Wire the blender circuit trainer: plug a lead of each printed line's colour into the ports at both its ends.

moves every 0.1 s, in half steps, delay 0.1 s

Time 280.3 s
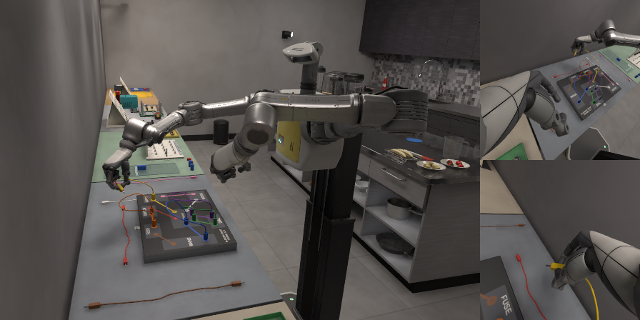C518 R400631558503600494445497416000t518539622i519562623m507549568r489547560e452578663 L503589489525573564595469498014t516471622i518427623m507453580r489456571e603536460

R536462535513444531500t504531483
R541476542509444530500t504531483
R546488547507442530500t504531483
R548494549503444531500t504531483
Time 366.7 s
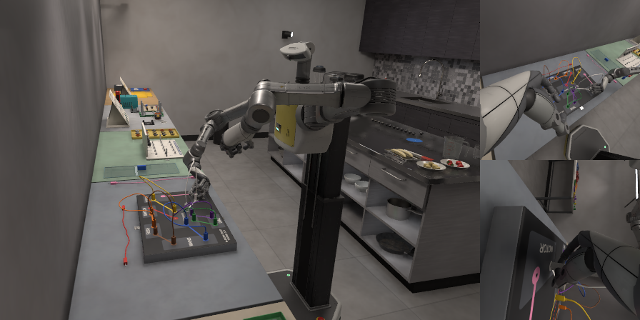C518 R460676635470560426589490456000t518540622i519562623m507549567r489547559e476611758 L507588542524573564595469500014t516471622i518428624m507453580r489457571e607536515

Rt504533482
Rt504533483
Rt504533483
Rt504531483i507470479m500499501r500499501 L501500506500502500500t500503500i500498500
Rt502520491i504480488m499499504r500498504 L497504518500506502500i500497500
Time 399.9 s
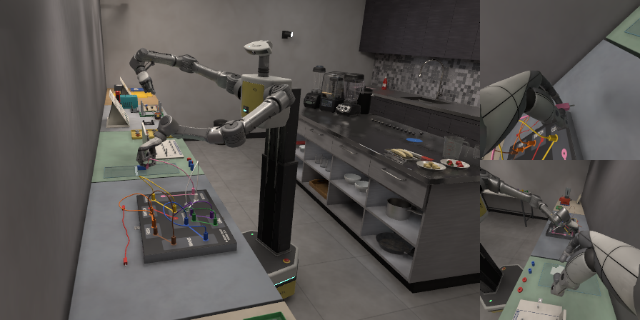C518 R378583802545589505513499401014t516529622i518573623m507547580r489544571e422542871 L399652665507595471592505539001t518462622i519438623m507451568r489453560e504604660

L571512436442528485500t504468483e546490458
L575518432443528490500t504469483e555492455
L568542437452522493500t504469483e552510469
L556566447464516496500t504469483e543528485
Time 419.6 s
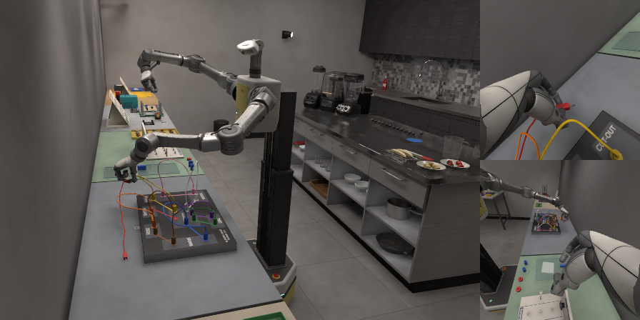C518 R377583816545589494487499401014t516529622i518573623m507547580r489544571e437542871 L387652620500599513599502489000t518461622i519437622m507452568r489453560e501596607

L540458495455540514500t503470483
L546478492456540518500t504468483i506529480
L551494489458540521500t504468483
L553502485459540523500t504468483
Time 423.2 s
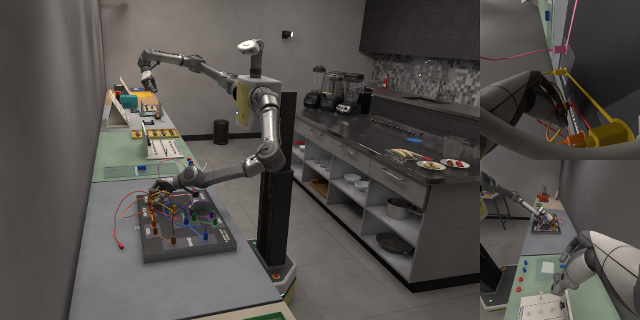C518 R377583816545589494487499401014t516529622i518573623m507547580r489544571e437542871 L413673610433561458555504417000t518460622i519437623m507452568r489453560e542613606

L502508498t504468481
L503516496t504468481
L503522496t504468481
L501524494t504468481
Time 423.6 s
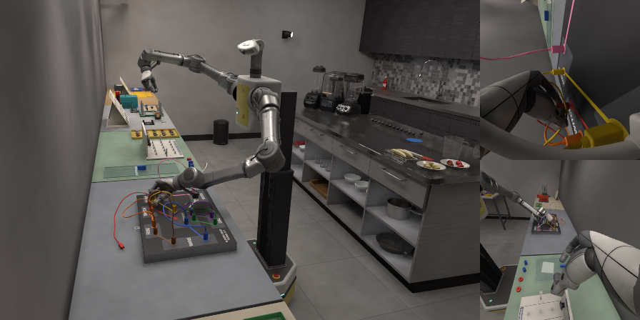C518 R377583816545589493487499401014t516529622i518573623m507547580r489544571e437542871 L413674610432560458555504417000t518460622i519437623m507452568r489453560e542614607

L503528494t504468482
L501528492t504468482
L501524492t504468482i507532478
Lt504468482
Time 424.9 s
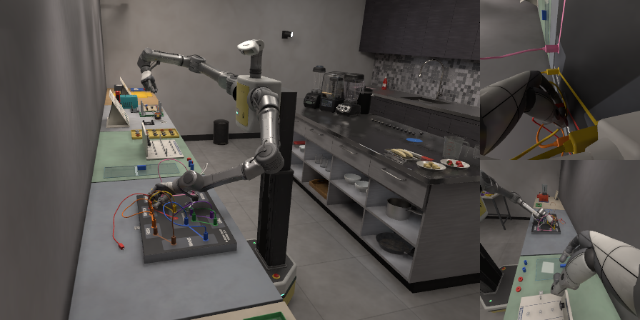C518 R377583816545589494487499401014t516529622i518573623m507547580r489544571e437542870 L413677610433561458555504417000t518459622i519436623m507452568r489453560e541616608

L502502500t504469482
Lt504468482
Lt504468482
Lt504468482
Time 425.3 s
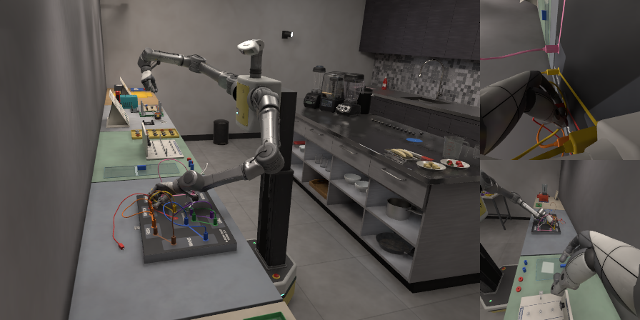C518 R377583816545589494487499401014t516529622i518573623m507547580r489544571e437542871 L413677610433561458555504417000t518459622i519436623m507452568r489453560e541616608

Lt504468482
Lt504469482
Lt502476487i505525484m500500502r500501502
L502502498t500494496i502509495m500502507r500501505
Lt498509500i499494500m500500509r500504508
Lt498512500i498491500m500499508r500501507
Lt498513501i498490501m500500506r500501506
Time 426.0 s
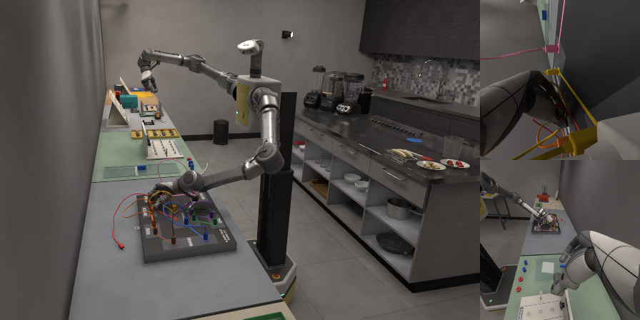C518 R377583816545589494487499401014t516529622i518573623m507547580r489544571e437542871 L413678610433561458555504417003t518463621i519434623m507453575r489456566e541616608

Lt498510501i498492501m500500502r500500504
Lt499507501i499495501m500501502
Lr500501501
L502500502t500498500i500503499
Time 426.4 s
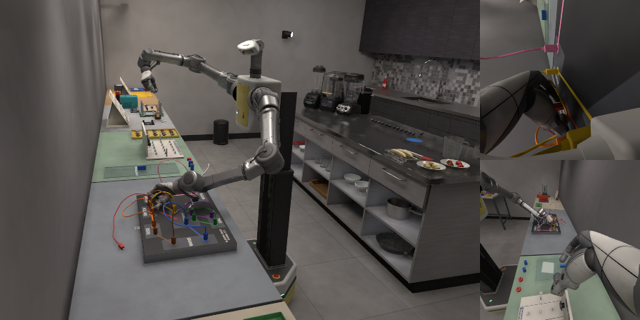C518 R377583816545589494487499401014t516529622i518573623m507547580r489544571e437542871 L413678610433561458555504417018t516474622i517425624m507453579r489456571e541616608

Lt501490498i502510497m500500498r500500497
Lt502483495i503517493m500500496
L504498501t502482495i503516494r500500497
L515484509t500489497i501509497m500500497r500500497
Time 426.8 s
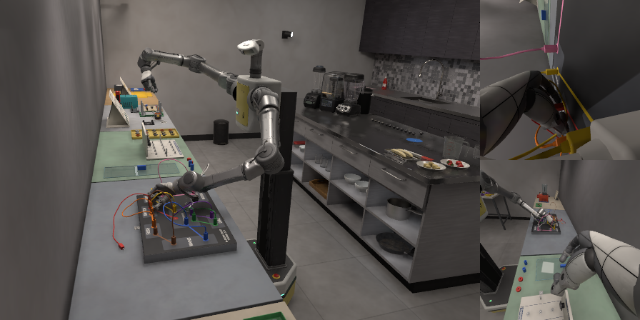C518 R377583816545589494487499401014t516529622i518573623m507547580r489544571e437542871 L413678610433561458555504417007t517466621i519434621m507453578r489456569e541616608

L530466516t499497501i500505500m500500497r500500497
L542434524t499503502i500500501m500500497r500500497
L546410527t499505502i499497502m500500497r500500497
L538392523t499508502i499492503m500500503r500500506
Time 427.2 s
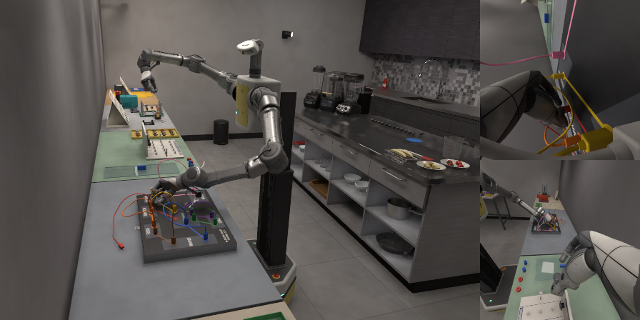C518 R376583816545589494487499401014t516529622i518573623m507547580r489544571e437542871 L417671613433561458556503417000t518459620i519439621m507453573r489456566e547613607

L526380515t499509501i499491501r500500506
L513372508m499500507r500500506
L505370505503498496500
L501374506509490481500e473370471
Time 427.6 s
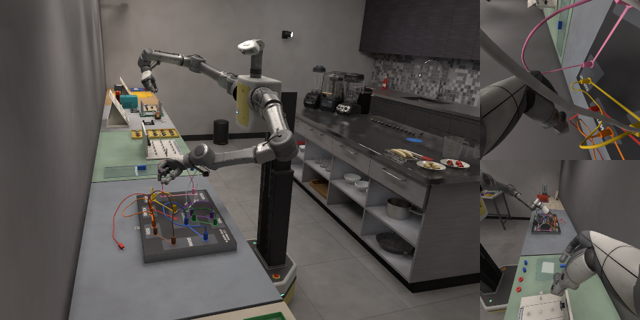C518 R377583816545589494487499401014t516529622i518573623m507547580r489544571e437542870 L423643617433561458556503417013t516470622i518428623m507453578r489456571e554590599

L501386506516478466500e451360477
L506406511522472457500
L508422514527468454500
L508430514531468455500
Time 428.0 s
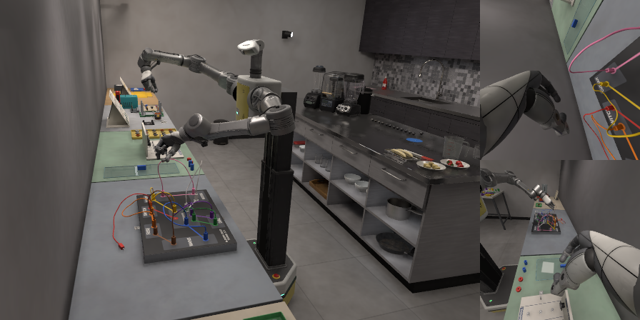C518 R377583816545589494487499401014t516529622i518573623m507547580r489544571e437542871 L424624618453577457567499426014t516471622i518427623m506453580r489456571e547569596

L506424511533466455500
L505420507536464458500
L501418504540462458500
L501420504542460461500
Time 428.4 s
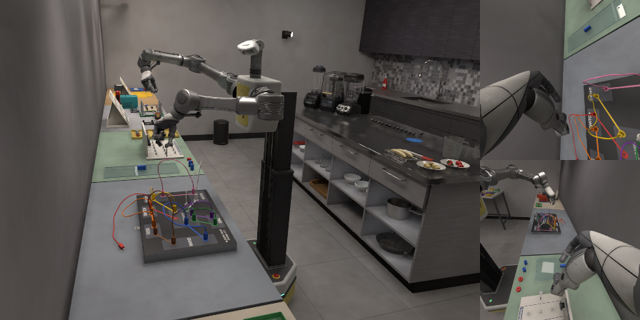C518 R377583816545589494487500401014t516529622i518573623m507547580r489544571e437542871 L427609620490595470582491443014t516471622i518427623m506453580r489456571e536559596

L503420505543460463500
L515426505546458468500
L531436508548456470500
L557458510548456472500
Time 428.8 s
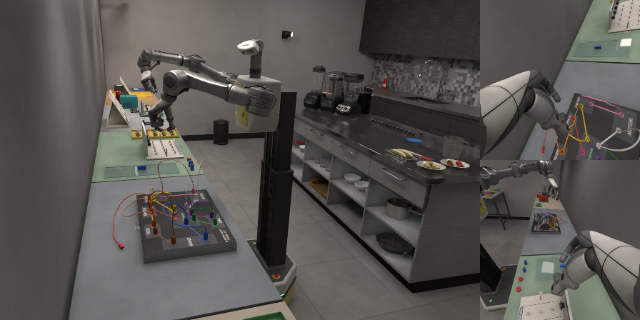C518 R376583816545589494487499401014t516529622i518573623m507547580r489544571e437542871 L430592623523597509593481468014t516471622i518427623m506453580r489456571e528554597

L581478515549456476500
L594496519548456480500
L596504519544460483500
L578508516532470490500
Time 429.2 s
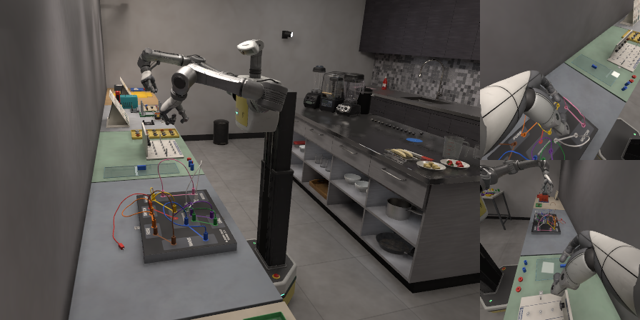C518 R377583816545589494487499401014t516529622i518573623m507547580r489544571e437542871 L444587628529585544596474487014t516471622i518427623m506453580r489456571e542549598

L553508512521480494500
L531508508513488496500
L515506505507494497500
L508502501
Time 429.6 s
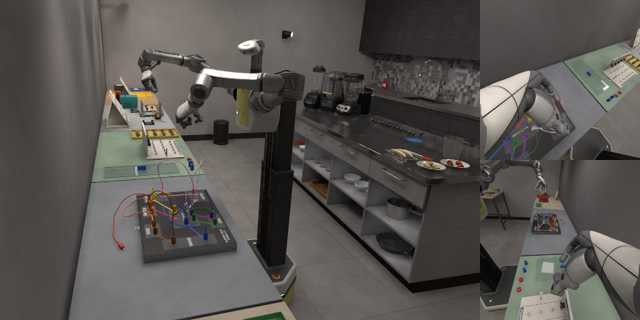C518 R377583816545589494487499401014t516529622i518573623m507547580r489544571e437542871 L457588631525573563595469498014t516471622i518427623m506453580r489456571e556540602

L506500501
hold
hold
hold
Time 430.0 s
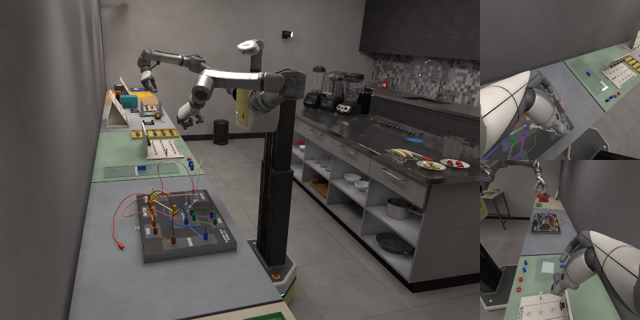C518 R377583816545589494487499401014t516529622i518573623m507547580r489544571e437542871 L457589631525573564595469499014t516471622i518427623m506453580r489456571e557539602

hold
hold
L502500500
hold
hold
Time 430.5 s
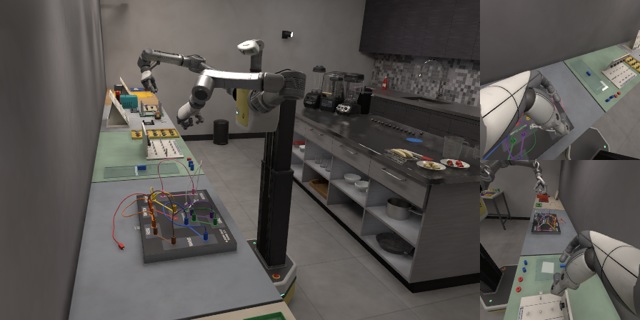C518 R377583816545589494487499401014t516529622i518573623m507547580r489544571e437542871 L457589631525573564595469499014t516471622i518427623m506453580r489456571e557540602

hold
B500502502
B501507508
B503516517
B505526527
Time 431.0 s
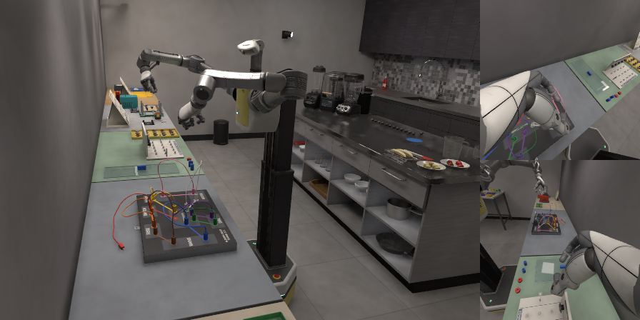C518 R376584813545589494488499401014t516529622i518573623m507547580r489544571e436542869 L459588629524573564595469500014t516471622i518427623m506453580r489456571e559540601

B506535536
B506544544
L505502493 B507551552
B507557558
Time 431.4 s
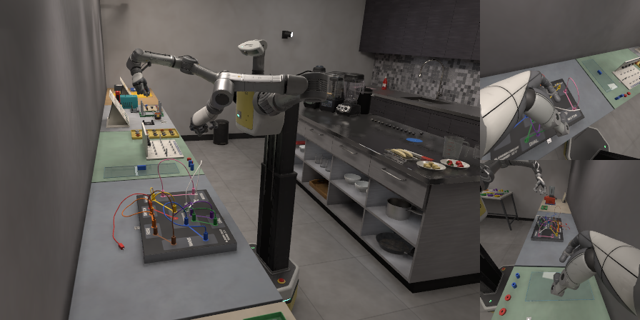C518 R373584777545589499500499400014t516529622i518573623m507547580r489544571e427542843 L477589604517573567594469511014t516471622i518427623m506453580r489456571e576540590

B508561564
B508566568
B508569571
B508570572
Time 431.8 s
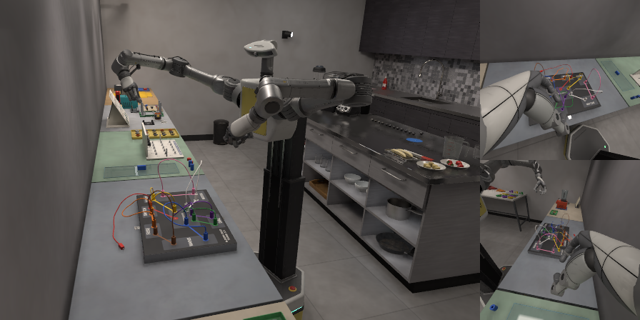C518 R378584718545589508519499402014t516529622i518573623m507547580r489544571e419542796 L512589569503573568591469529014t516471622i518427623m506453580r489456571e612539574

B508570573
B508569572
B508567569
B508562565
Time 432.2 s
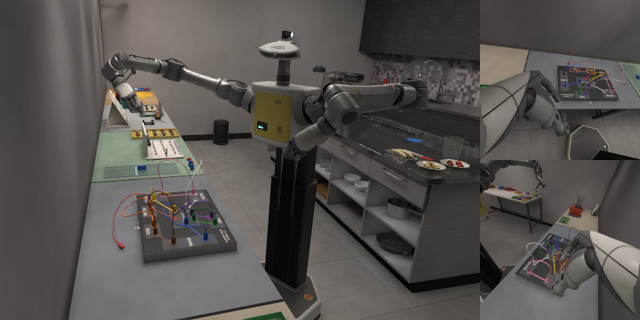C518 R397583655542589518539500408014t516529622i518573623m507547580r489544571e419542740 L560589537489573568582469547014t516471622i518427623m506453580r489456571e655539564

B507557560
B507551553
B506545546
B505536538
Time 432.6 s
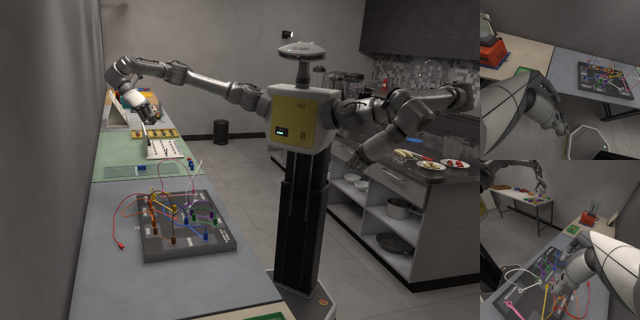C518 R421583608538589524554500416014t516529622i518573623m507547580r489544571e429542694 L602589520477572565573469561014t516471622i518427623m506453580r489456571e693539563

B504527529
B503518519
B502510510
hold
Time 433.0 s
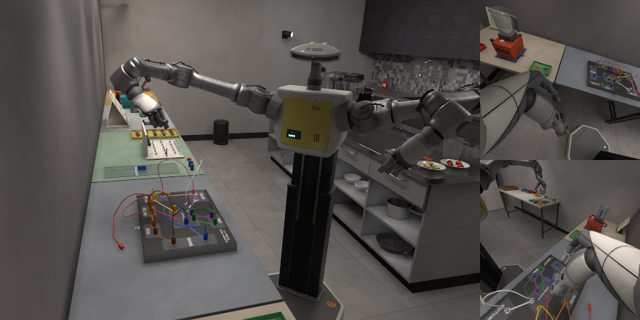C518 R434583589536589527561500421014t516529622i518573623m507547580r489544571e437542672 L621589515472572563568469566014t516471622i518427623m506453580r489456571e711539565

hold
hold
hold
hold
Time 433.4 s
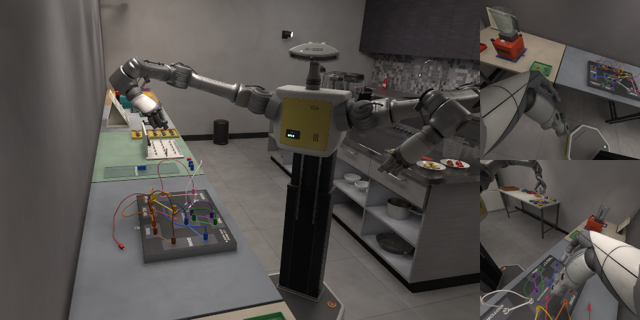C518 R433583589536589527561499421014t516529622i518573623m507547580r489544571e438542670 L621589516472573563568469566014t516471622i518427623m506453580r489456571e712540565

hold
R500500500500502500500
R493510493502508502500
R485526479506516503500e495520481
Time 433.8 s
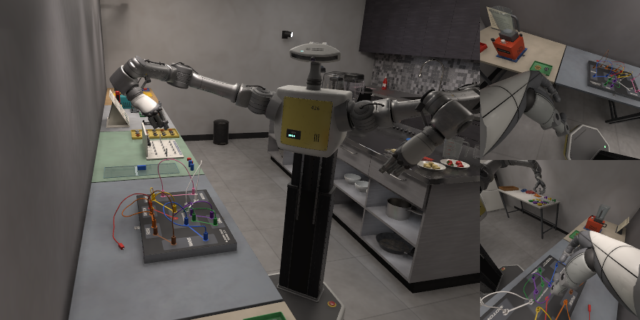C518 R433584588536589527559500419014t516529622i518573623m507547580r489544571e438542670 L621589515472573563568469566014t516471622i518427623m506453580r489456571e712540565

R478542464507526505500e492538478
R468556450507536507500e490548476
R460570440505546507500e490558478
R451582436505554505500e490574476
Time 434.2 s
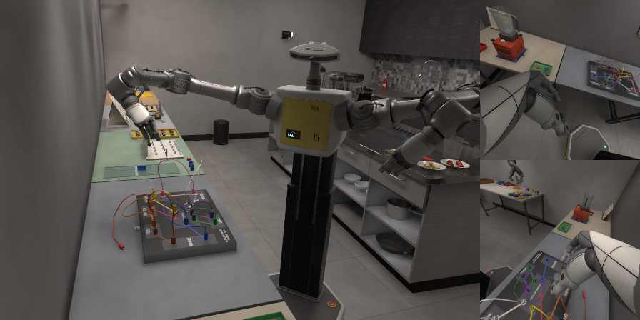C518 R427596577539589522537507407014t516529622i518573623m507547580r489544571e436551665 L621589515472573563568469566014t516471622i518427623m506453580r489456571e712540565

R440592436502562502500e490584478
R431600441498568500500e494594489 Le499508494
R423602452494572497500e500602498
R419602465491572494500e504606509
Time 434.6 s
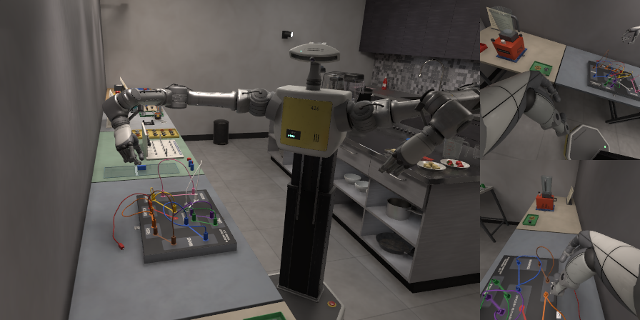C518 R415613565546589506497509400014t516529622i518573623m507547580r489544571e435565663 L621589515472573563568469566014t516471622i518427623m506453580r489456571e712540565

R414600482489572494500e509606516
R413594500487570492500e514604523
R415584519485564491500e517594529
R423576533485558493500e517582531
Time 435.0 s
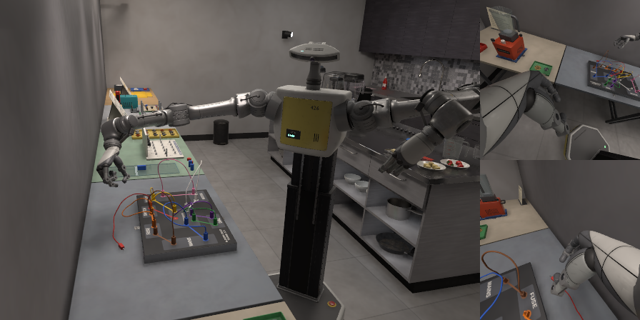C518 R397634561548585476450504414014t516529622i518573623m507547580r489544571e436586666 L621589515472573563568469566014t516471622i518427623m506453580r489456571e713540565

R434562537487550496500e519570532
R449546535489538496500e516552523
R464532528492526497500e512536512
R483516515496514499500
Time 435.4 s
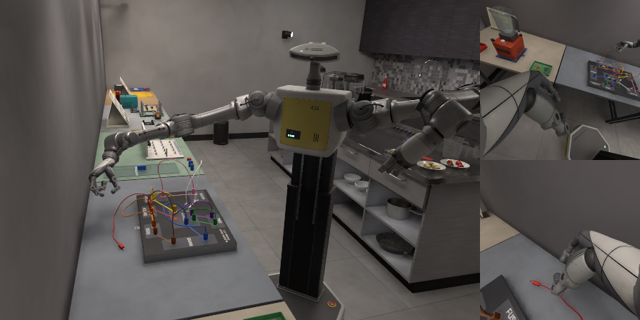C518 R383646567541579455425501434014t516529622i518573623m507547580r489544571e440600673 L621589516472573563568469566014t516471622i518427623m506453580r489456571e713540565

R497504508
hold
R502496502
hold
R505502497t500497500i500502500
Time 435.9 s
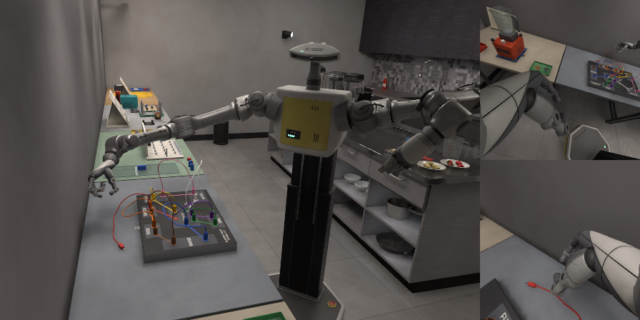C518 R382647568539579453423500437014t516529622i518573623m507547580r489544571e441602674 L621589515472573563568469566014t516471622i518427623m506453580r489456571e712540565

R513516486
R525534472i500502500
R536554458
R544570449
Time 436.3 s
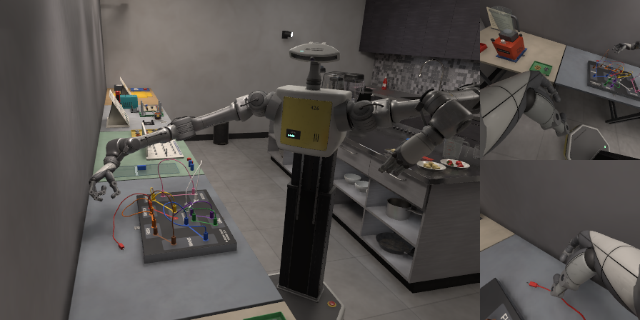C518 R384651565539579453423500437018t516527622i518575624m507547580r489544571e441605672 L621589516472573563568469566014t516471622i518427623m506453580r489456571e712540565

R546584445
R544590449
R536592458500502502500
R528582470
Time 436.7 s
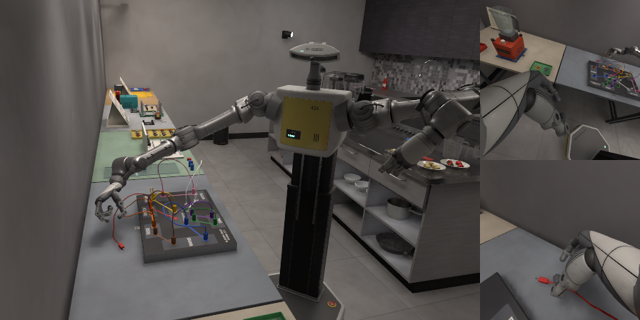C518 R394671552539579453423500436018t516526622i518575624m507547581r489544571e448617660 L621589515472573563568469566014t516471622i518427623m506453580r489456571e712540565

R517558483
R510534492
R505520497
R502512500
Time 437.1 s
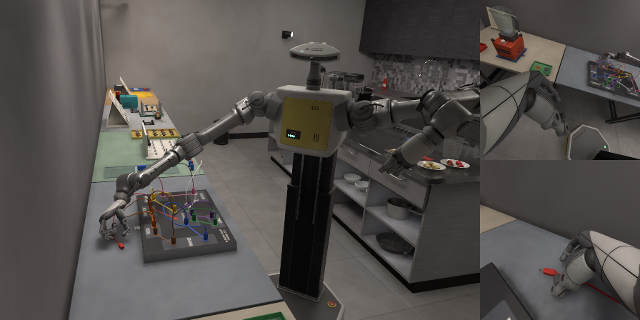C518 R397682548539579452422500437018t516526622i518575624m507547581r489544571e451621655 L621589515472573563568469566014t516471622i518427623m506453580r489456571e713540565

hold
hold
hold
R509506496t500503500i500497500
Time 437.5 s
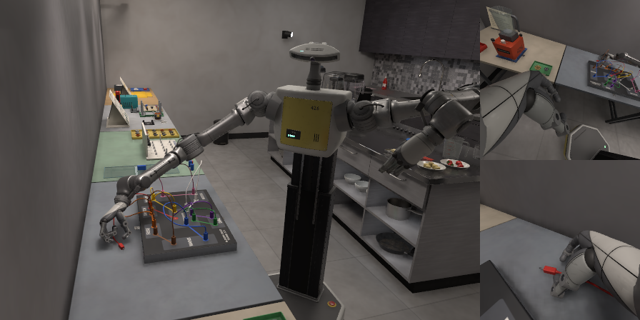C518 R397684548538579452422500437018t516526622i518575624m507547581r489544571e452622654 L621589515472573563568469566014t516471622i518427623m506453580r489456571e713540565

R517516487t501505500i500495500
R519520485500502500500
R514518488t501505500i501495500
R509512494t501505500i501495500
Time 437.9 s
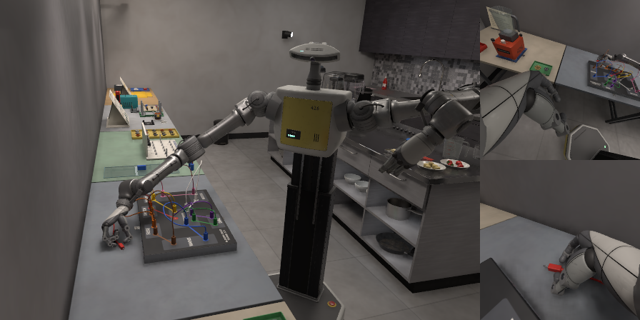C518 R400687545538579452422500438012t516531622i518571624m507547580r489544571e453623652 L621589515472573563568469566014t516471622i518427623m506453580r489456571e713540565

R505504497t501505500i501495500
R502504500i500495500
Rt501504500i500495500
Ri500495500
